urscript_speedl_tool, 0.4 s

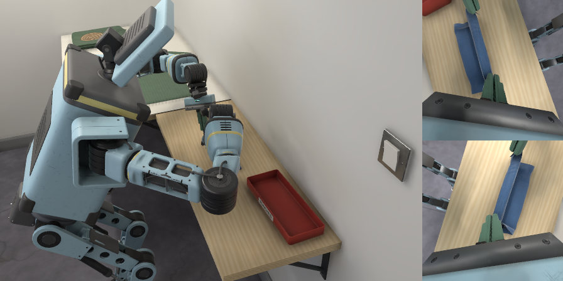R -26 853 1216, -12 92 38, 68 -20 70, 2. L -69 852 1376, 10 91 -40, -95 20 22, 2. Base. Camera 936, -3 55 83, 100 5 0

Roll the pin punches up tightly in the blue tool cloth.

speedl(in_tool([-0.045, 0.060, 0.012, -0.06, 0.14, 0.66]), a=5) # right
rq_move(250) # right
speedl(in_tool([-0.045, -0.062, 0.011, 0.07, 0.13, -0.67]), a=5) # left
rq_move(247) # left
set_base([0.000, 0.000, 0.000])
